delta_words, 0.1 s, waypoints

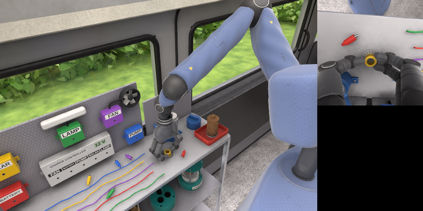R -9 669 645, 0 100 0, -80 0 -60, 20, tips 0 -23 158, 15 20 160, -15 19 160. Camera 676, -4 54 84, 100 7 0

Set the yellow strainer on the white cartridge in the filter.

R up 50 tipaway 0 close 14t500507498i500494498m500494498
